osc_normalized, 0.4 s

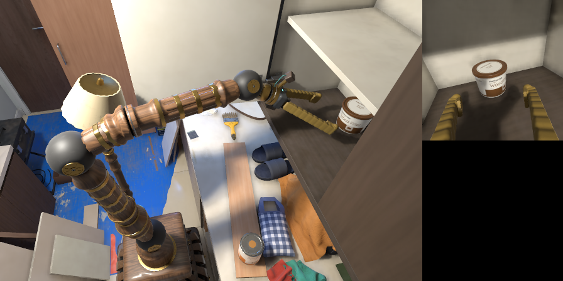R 734 23 676, 90 -15 -42, -16 -99 0, 140. Camera 177 -566 1325, 16 64 -75, 97 -23 1

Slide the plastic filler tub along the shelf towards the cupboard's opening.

[0.080, -0.013, -0.029, 0.000, 0.000, 0.000, -1.00]
